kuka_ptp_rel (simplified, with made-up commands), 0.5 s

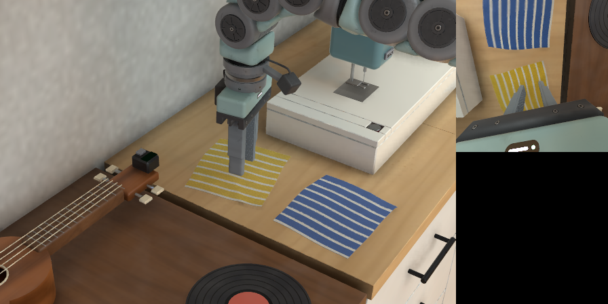R joints 51 20 -31 7 -27 -33 -8, 717 -53 51, 1 0 -100, -19 98 0, 34. Torso joints 357. Camera 153 798 763, 47 -68 -56, -82 -58 1

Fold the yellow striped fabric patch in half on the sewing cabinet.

PTP_REL {A1 -6.20, A2 0.77, A3 1.59, A4 0.21, A5 2.80, A6 -0.49, A7 3.67}
GRIP(34.0)
